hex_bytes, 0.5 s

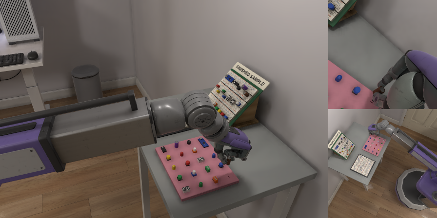R 171 511 514, 1 100 0, 94 -1 35, 0, tips 15 38 122, 16 63 122, 6 34 79, -8 30 71, -17 31 63. Camera 1379, 0 56 83, 100 1 0

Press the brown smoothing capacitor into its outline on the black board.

C627A77D179A809805FFF800800800800800800800800800800800800800800800
